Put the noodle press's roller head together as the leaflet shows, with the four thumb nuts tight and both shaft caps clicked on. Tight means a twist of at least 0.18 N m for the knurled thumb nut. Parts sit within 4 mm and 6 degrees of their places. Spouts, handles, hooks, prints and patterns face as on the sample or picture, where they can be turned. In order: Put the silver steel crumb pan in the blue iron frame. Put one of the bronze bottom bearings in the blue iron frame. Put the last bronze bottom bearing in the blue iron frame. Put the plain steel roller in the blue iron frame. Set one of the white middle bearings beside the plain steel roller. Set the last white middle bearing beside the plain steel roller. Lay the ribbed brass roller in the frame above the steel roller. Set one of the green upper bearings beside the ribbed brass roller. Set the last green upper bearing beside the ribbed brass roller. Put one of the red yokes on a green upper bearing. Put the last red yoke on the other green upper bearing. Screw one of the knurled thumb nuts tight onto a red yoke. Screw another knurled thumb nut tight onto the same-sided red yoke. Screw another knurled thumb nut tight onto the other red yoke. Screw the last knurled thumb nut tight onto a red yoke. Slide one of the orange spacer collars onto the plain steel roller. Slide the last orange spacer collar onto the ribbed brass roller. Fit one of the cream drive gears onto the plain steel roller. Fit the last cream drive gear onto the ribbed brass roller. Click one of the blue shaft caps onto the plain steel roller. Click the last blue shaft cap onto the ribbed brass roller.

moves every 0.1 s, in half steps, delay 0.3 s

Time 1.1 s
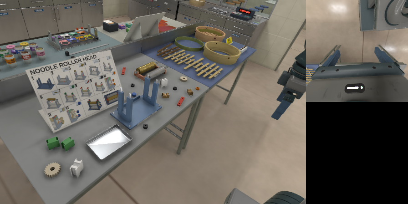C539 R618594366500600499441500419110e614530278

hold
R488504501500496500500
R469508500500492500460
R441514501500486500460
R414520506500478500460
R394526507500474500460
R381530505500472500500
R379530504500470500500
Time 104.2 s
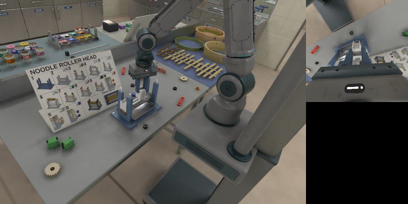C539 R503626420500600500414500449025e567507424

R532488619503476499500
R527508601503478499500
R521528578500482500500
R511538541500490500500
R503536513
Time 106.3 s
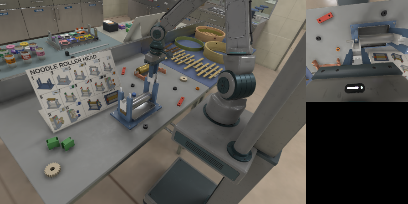C539 R516635463501600499435500424025e573512444

R500548500
R500548500
R501546498
R500538500
R500528500
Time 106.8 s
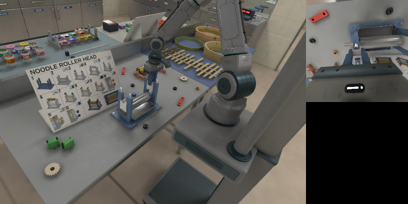C539 R516647463501600499435500424025e567517450

hold
R501502498
hold
hold
R500504500500500500512
hold
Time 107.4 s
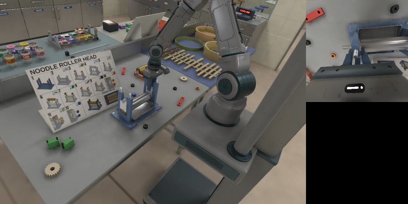C539 R516654463501600500435500424025e562521453

R500502500
hold
hold
hold
R500482500
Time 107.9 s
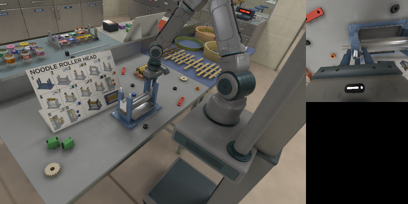C539 R516655462501600500435500424037e561521453

R502462501
R502448501e537476485
R500442500500502500500e539474480
R500432500500508500500
R499426506500514500540
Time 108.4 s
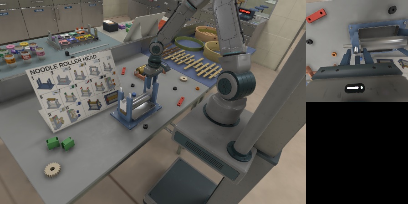C539 R516648463501600500435500424037e566518450

R495432540500526500540
R491446580498538499540
R489466606498544499511
R489484615500544500500
R490492618500544500500
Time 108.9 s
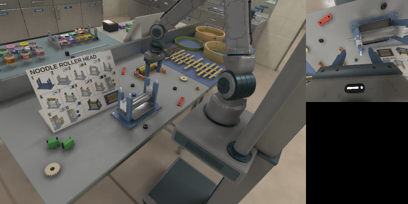C539 R516630471501600500421500438079e574512444

R489496620500544500500
R489498620503544499500e485544557
R489500620503544499500e482550558
R489502620502544501500
R487506619502544501500
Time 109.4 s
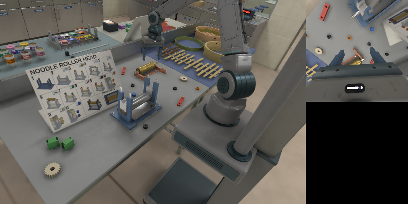C539 R513627500501600499404500472081e572519455

R488510617500544500500
R488516617500544500500
R489528615502544501500
R491542607502544501500
R492568583502544501500
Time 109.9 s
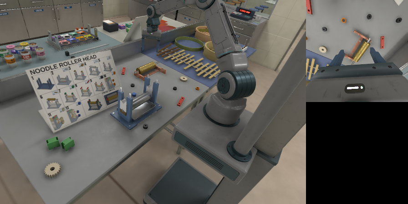C539 R510629533501600499401501514081e565536471

R493594557503544499500
R494600530503540499500
R497592510502534501500
R499568502502522501500
R500544500502510501500
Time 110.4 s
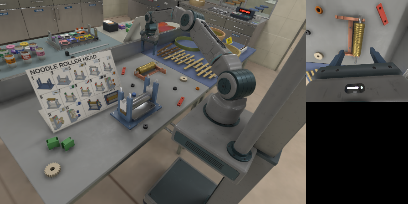C539 R509647555502600499415502553081e555564483

R498520499502504501500
R500506500
hold
hold
hold
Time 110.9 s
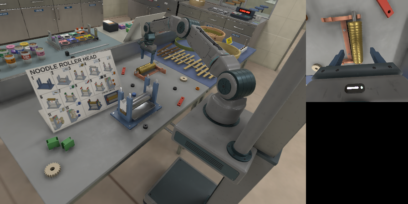C539 R508660556501600500424501565081e553574485

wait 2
R501514498
R501528498
R503542499
R503550499
R501556498498500499500
R498554499
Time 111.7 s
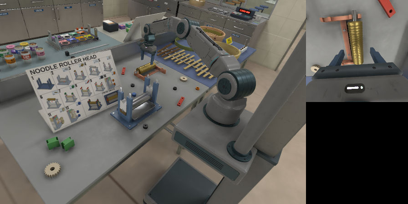C539 R509663556501600500424501565081e552575486

R500542500
R500526500
R500512500
hold
hold
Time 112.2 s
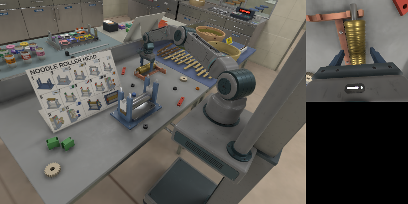C539 R509677556501600499424502565081e551586487

R500498500500500500460
R500500500500500500460
R500500500500500500460
R503500499500500500460
R501500498500500500490
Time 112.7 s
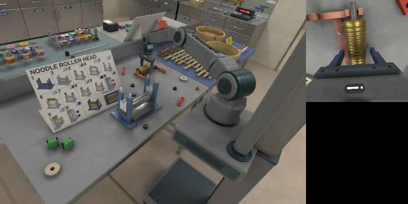C539 R509678556501600499424502565079e551586487

R501500498500500500490
R501500498500500500490
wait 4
R501484498e510488503
R501466498
R502440501
